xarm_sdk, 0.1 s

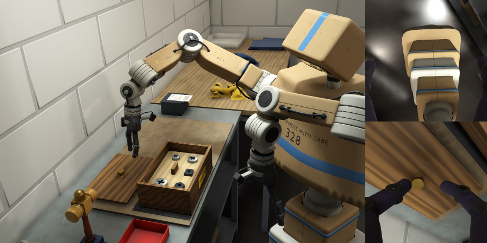R 470 -482 126, 14 0 -99, 19 98 3, 36, tips 0 -27 146, 0 26 146. L 345 35 147, 0 0 -100, 0 -100 0, 126, tips 0 75 146, 0 -74 147. Camera 925 590 815, -48 -75 -45, -83 56 -6
right.set_servo_cartesian([470.0, -481.8, 125.9, 178.4, 8.1, 168.6])
right.set_gripper_position(245)
right.move_thumb(0.0, -26.8, 145.9)
right.move_index(0.0, 26.1, 146.1)
left.set_servo_cartesian([344.6, 35.0, 147.1, -179.9, 0.1, 0.0])
left.set_gripper_position(850)
left.move_thumb(0.0, 74.6, 146.0)
left.move_index(0.0, -74.0, 146.6)

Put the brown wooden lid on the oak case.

right.set_servo_cartesian([506.4, -500.4, 111.9, 179.7, 13.5, 171.9])
right.set_gripper_position(242)
right.move_thumb(0.0, -26.9, 145.8)
right.move_index(0.0, 25.5, 146.0)
left.set_servo_cartesian([344.7, 35.0, 147.1, -179.9, 0.1, 0.0])
